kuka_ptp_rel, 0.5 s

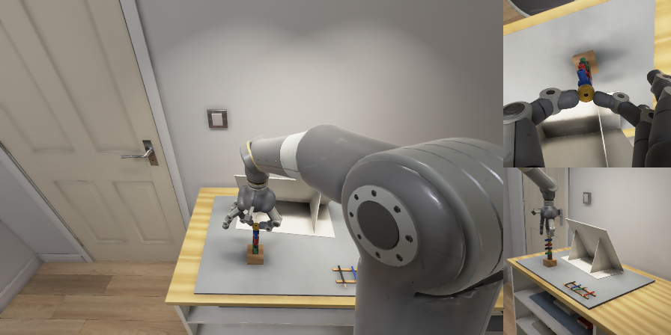R joints -24 12 5 109 -19 69 -70, 478 227 1001, 0 2 -100, 18 98 2, 18, tips 0 -23 158, 30 95 176, 0 18 161, -30 95 176. Torso joints 690. Base. Camera 26 170 1574, 80 12 -59, 15 -99 0

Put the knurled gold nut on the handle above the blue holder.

PTP_REL {A1 -4.89, A2 -0.36, A3 -5.19, A4 0.42, A5 0.53, A6 -0.58, A7 53.40}
GRIP(2.9)
